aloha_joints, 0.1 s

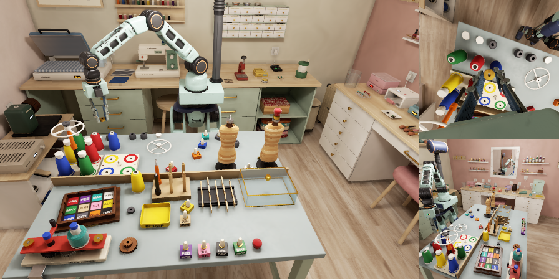R joints 59 39 5 78 -4 62 -86, 360 -484 1042, 0 -1 -100, -54 84 -1, 28. Torso joints 420. Base. Camera 1508 -73 1683, -82 9 -57, 9 100 3
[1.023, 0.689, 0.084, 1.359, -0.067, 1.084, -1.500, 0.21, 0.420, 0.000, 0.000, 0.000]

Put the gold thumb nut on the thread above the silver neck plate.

[0.984, 0.598, 0.126, 1.458, -0.085, 1.086, -1.561, 0.14, 0.420, 0.000, 0.000, 0.000]
